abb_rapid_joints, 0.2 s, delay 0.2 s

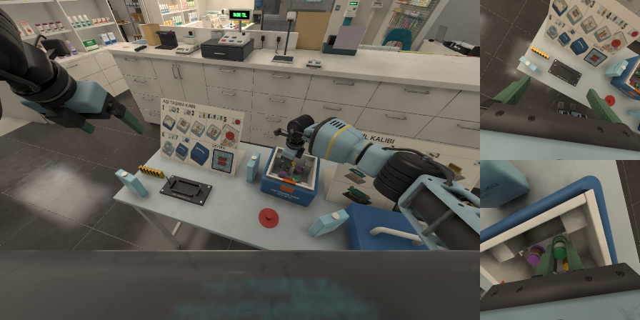R joints 78 26 -80 62 -106 80 -20, 571 -210 80, 3 2 -100, 83 -56 2, 23. L joints 96 64 -59 125 -95 102 58, 405 299 397, 42 0 -91, -1 -100 0, 110. Torso joints 516. Base. Head 0 47. Camera 93 0 621, 68 0 -73, 0 -100 0
T_ROB_R: MoveAbsJ [77.9,25.6,-80.3,62.2,-106.4,80.3,-20.1], vmax, fine, tool0;
T_ROB_R: g_MoveTo 22.8;
T_ROB_L: MoveAbsJ [96.3,63.5,-58.7,125.3,-95.2,102.4,57.5], vmax, fine, tool0;
T_ROB_L: g_MoveTo 110.0;
Set_torso [516.3];
Set_base [0.0,0.0,0.0];
Set_head [0.0,47.0];

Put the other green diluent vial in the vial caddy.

T_ROB_R: MoveAbsJ [77.1,25.1,-80.6,60.9,-106.8,79.2,-20.6], vmax, fine, tool0;
T_ROB_R: g_MoveTo 16.9;
Set_base [0.0,-0.1,0.0];
